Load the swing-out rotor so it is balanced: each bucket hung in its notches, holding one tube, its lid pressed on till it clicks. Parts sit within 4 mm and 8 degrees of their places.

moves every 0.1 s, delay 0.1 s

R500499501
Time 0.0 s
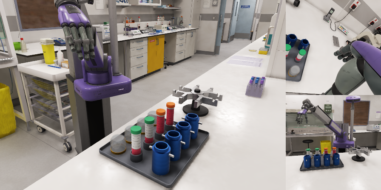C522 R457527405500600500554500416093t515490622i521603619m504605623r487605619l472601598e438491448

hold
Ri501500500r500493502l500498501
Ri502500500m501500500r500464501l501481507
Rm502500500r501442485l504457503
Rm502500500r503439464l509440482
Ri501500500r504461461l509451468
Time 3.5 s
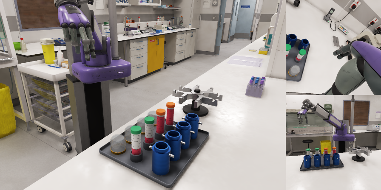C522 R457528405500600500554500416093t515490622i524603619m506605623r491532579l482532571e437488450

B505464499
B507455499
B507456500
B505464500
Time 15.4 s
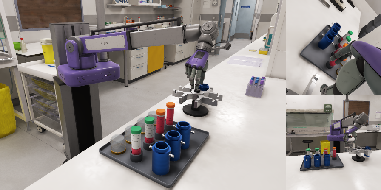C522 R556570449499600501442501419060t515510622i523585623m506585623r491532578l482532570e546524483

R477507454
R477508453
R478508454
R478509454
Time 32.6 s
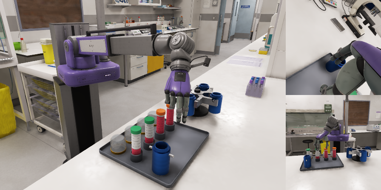C522 R528576396500600500472500404060t515510622i524585623m507585623r492531579l482532570e515528440

R471506463499518501500
R473509465499517500500
R478513473500514500500
R485513483500511500500
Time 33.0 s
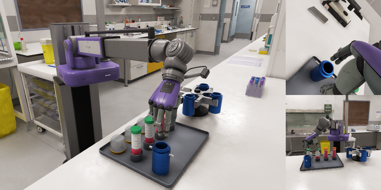C522 R516580380500600500448500415060t515510622i524585623m507585623r492531579l482532570e512532425

R493507493
hold
hold
R499499501
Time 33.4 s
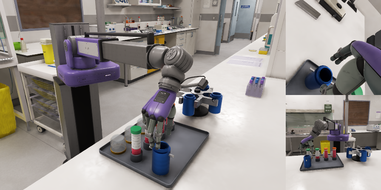C522 R514583377500600500442500418060t515510622i524585623m507585623r492531579l482532570e512534422

hold
hold
R499506500500501500500
R499514500
R499519501
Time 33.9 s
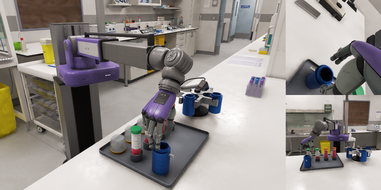C522 R514585377500600500442500419060t515510622i524585623m507585623r492531579l482532570e512535422

R499518501
R499512501
R499506500t500502500i500499500m500498500
R499502500t500505500i500495500m500494500
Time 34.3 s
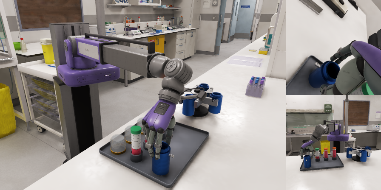C522 R514592377500600500441500419060t515510622i524585623m507585623r492531579l482532570e512542422

Rt500508500i500492500m500491500
Rt500511500i500490500m500494500
R499499501t500505500i500496500m500494499
Rt500501500i500499500m500496499
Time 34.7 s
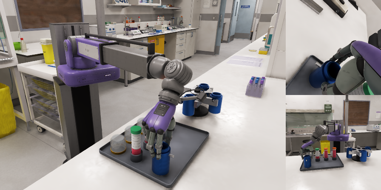C522 R514592377500600500441500419049t515515623i524578623m507579623r492531579l482532570e512542422

Rt500511497i499494499m499491497r500499497l500500498
Rt501523494i499488498m499486496r500499496l501499496
Rt502526493i499487498m499485496r500499496
Rt502528493i499485498m500483496r500499496l502499496
R499499501r500499496l501500496
Rr500499496l501500496
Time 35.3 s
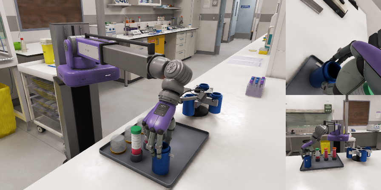C522 R514593377500600500441500419046t516516622i524576623m506577623r492530574l483531565e512542422

Rr500499496l501499496
Rr500499496l501500496
hold
R499494501r500499496l500500498
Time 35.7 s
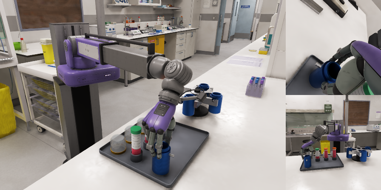C522 R514593377500600500441500419046t515515622i524576623m506576623r492529570l484530560e512542422

R499484501
R499470502500496500500t502528492i498487498r500500496l500500499
R500458504500490500500
R501453510500486500500
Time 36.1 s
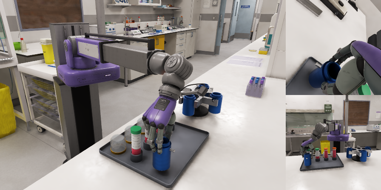C522 R514584378500600500445500416046t515515622i524576623m506576623r492528566l484531557e511533424

R504454520500484500500
R507460531500483500500
R510468540500483500500r500500497
R510476545500483500500
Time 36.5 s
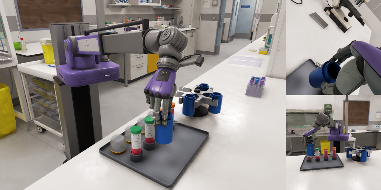C522 R517566388500600500467500406046t515515622i524576623m506576623r492528566l484531557e508519438

R511484548500483499500
R512489550500483499500
R512493550500484500500
R512494550501484500500
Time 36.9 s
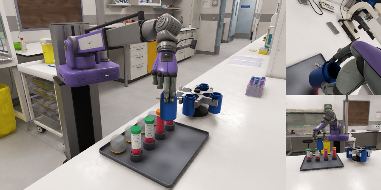C522 R523560409500600499492499400046t516515622i524576623m506576623r492528565l484531557e505515458

R513496550501483500500
R513496550501483500500
R512496550501483499500
R512496551501483499500
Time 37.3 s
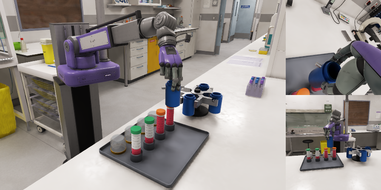C522 R530559430499600500517500401046t516515622i524576623m506576623r492528565l484531557e503515476

R512496551501483500500
R512496550501483500500
R512496550501483499500
R512496550501483499500
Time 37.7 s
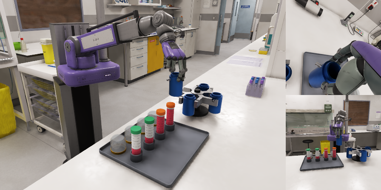C522 R535558449499600500539500408046t516515622i524576623m506576623r492528565l484531557e502514489

R513496551501483500500
R512498550501484500500
R512500550501483500500
R512504548501483500500
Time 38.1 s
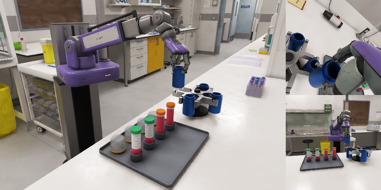C522 R542557474500600499563500422046t516515622i524576623m506576623r492528565l484531557e501514508

R512510546501484500500
R509515537501486499500
R505518523501489499500
R502514510501494500500
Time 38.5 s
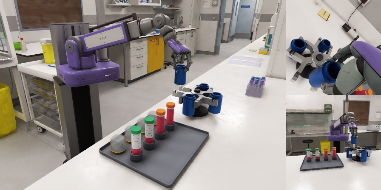C522 R547563491500600499579500438046t516515622i524576623m506576623r492528565l484531557e501520517

R500506504501497500500
hold
hold
hold
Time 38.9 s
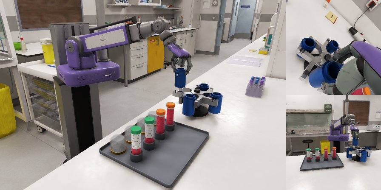C522 R548566493500600500581500442046t516515622i524576623m506576623r492528565l484531557e501521517

hold
R499499499
hold
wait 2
R499501499
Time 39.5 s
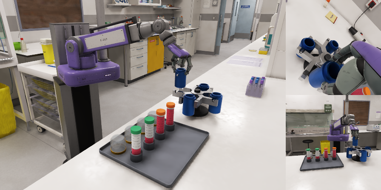C522 R548566493500600500581500442046t516515622i524576623m506576623r492528565l484531557e501521517

R500506499499500501500
R500514500
R499522500
R498528500
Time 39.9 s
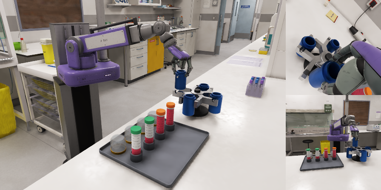C522 R548571493499600499581501442046t516515622i524576623m506576623r492528565l484531557e501527517

R498530500
R499526500
R499520500
R498514500
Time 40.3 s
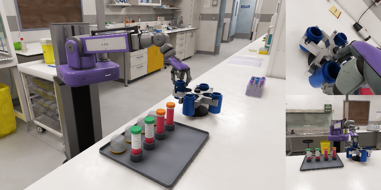C522 R548583492499600499581501442046t516515622i524576623m506576623r492528565l484531557e501536517

R498511500
R499505500
R499500500
hold
